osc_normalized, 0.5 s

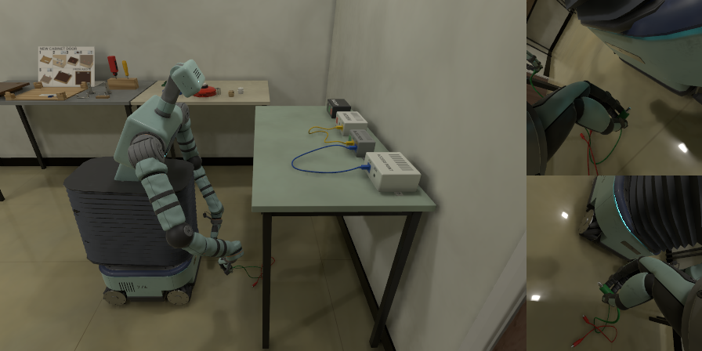R 427 -204 268, 29 11 -95, -80 58 -17, 8, tips 12 29 104, 20 49 105, 5 48 105. L 319 97 163, 6 10 -99, 7 99 10, 7, tips 13 -27 105, 20 -47 105, 5 -46 105. Base. Camera 572 -1195 1343, 1 87 -50, 100 -1 0

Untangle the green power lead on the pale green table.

[-0.061, 0.087, -0.057, -0.024, 0.033, -0.120, 1.00, 0.000, 0.000, 0.000, 0.000, 0.000, 0.000, -0.001, 0.005, 0.008, -0.020, 0.002, -0.003, 0.000, 0.000, 0.000, 1.00, 0.000, 0.000, 0.000, 0.000, 0.000, 0.000, 0.000, 0.000, 0.000, 0.000, 0.000, 0.000]
